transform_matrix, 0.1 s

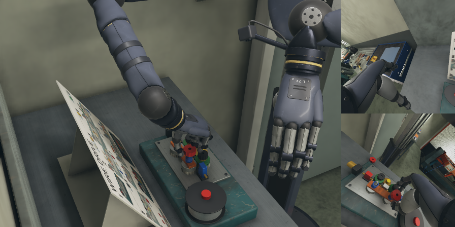R 308 -277 1006, 1 0 -100, -69 73 0, 36, tips 15 21 124, 24 72 126, 6 72 126, -10 42 56, -22 42 51. L 503 -78 1238, 0 0 -100, -100 0 0, 96, tips 15 12 123, 21 -106 124, 4 -106 125, -13 -107 122, -28 -104 102. Camera 1074 -126 1739, -76 -20 -62, -26 97 0
right matrix: -0.727 -0.687 0.009 0.308 -0.687 0.727 0.004 -0.277 -0.009 -0.003 -1.000 1.006; gripper: 0.036; thumb: 0.015 0.021 0.124; index: 0.024 0.072 0.126; middle: 0.006 0.072 0.126; ring: -0.010 0.042 0.056; little: -0.022 0.042 0.051
left matrix: 0.000 -1.000 0.000 0.503 -1.000 0.000 0.001 -0.078 -0.001 0.000 -1.000 1.238; gripper: 0.096; thumb: 0.015 0.012 0.123; index: 0.021 -0.106 0.124; middle: 0.004 -0.106 0.125; ring: -0.013 -0.107 0.122; little: -0.028 -0.104 0.102

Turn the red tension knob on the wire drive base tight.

right matrix: -0.318 -0.948 0.002 0.307 -0.948 0.318 -0.001 -0.277 0.001 -0.002 -1.000 1.006; gripper: 0.037; middle: 0.006 0.073 0.125; ring: -0.010 0.041 0.061; little: -0.021 0.040 0.057
left matrix: 0.000 -1.000 0.000 0.503 -1.000 0.000 0.000 -0.078 0.000 0.000 -1.000 1.239
